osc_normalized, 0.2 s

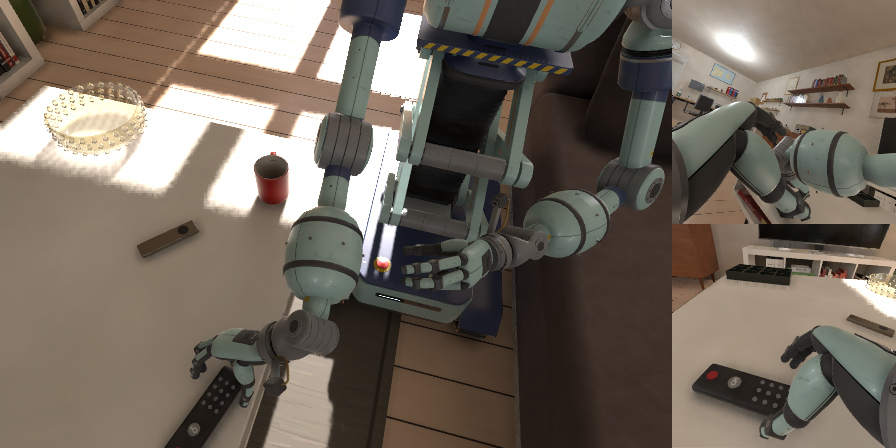R 679 -332 51, 45 -17 -88, -28 -96 4, 80, tips 15 -1 125, 23 94 125, 6 94 125, -10 40 66. L 458 -72 218, 17 -95 -27, -80 3 -60, 90, tips 15 6 124, 24 -99 125, 6 -99 125, -10 -40 67. Camera 799 -153 761, -57 -8 -82, -23 97 7

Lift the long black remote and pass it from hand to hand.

[-0.005, -0.002, 0.004, 0.000, 0.000, 0.000, -0.66, 0.000, 0.000, 0.000, 0.000, 0.000, 0.000, 0.000, 0.000, 0.000, 0.000, 0.000, 0.000, 0.000, 0.000, 0.000, 0.000, 0.000, 0.000, -0.88, 0.000, 0.000, 0.000, 0.000, 0.000, 0.000, 0.000, 0.000, 0.000, 0.000, 0.000, 0.000]
